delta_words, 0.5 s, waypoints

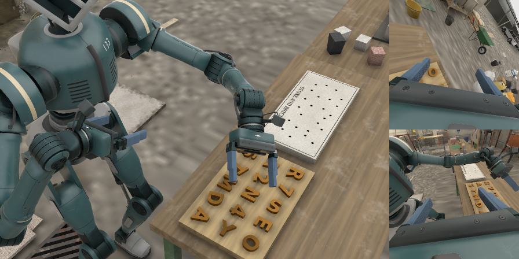R -166 704 746, 57 38 73, 82 -13 -56, 110. L 149 821 685, -1 47 -88, -87 -44 -23, 110. Base. Camera 1020, 0 69 72, 100 -1 0

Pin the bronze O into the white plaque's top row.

R left 2 up 4 away 1 L left 3 down 6 near 57 tipaway 9 ccw 1 tipright 25 B500500500
